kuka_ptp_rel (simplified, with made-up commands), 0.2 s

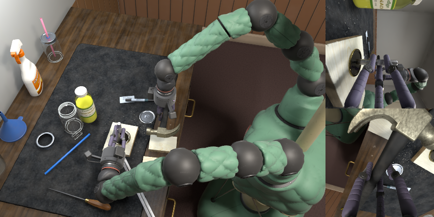R joints -36 45 7 85 -17 55 58, 490 145 70, -1 5 -100, 19 98 4, 37. L joints 38 47 5 80 68 85 157, 599 305 81, 42 -91 -2, 46 19 87, 22. Torso joints 49. Camera 141 778 1114, 29 -51 -81, -87 -50 0

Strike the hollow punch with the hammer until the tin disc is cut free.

R: PTP_REL {A1 -0.15, A2 -0.24, A3 -0.14, A4 -0.15, A5 0.13, A6 0.54, A7 -0.04}
R: GRIP(27.0)
L: GRIP(0.0)
